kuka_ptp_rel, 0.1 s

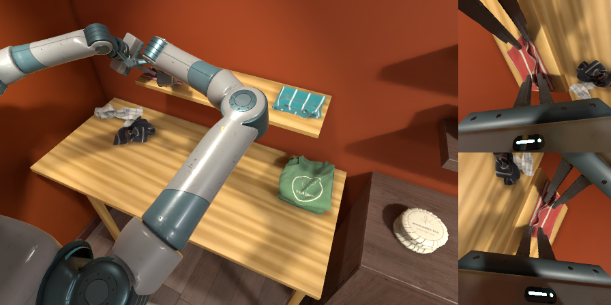R joints 109 27 -98 89 -108 63 -32, 816 -78 400, 66 17 -73, 72 12 68, 16. L joints 101 19 -88 76 72 -63 -57, 853 13 398, 64 -26 -72, -61 41 -68, 16. Torso joints 740. Base. Camera -31 -462 983, 66 13 -74, 21 -98 2

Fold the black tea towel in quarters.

R: PTP_REL {A1 1.26, A2 0.38, A3 -0.45, A4 1.49, A5 0.63, A6 0.36, A7 1.00}
L: PTP_REL {A1 0.67, A2 0.86, A3 0.24, A4 1.77, A5 0.25, A6 -0.85, A7 0.79}
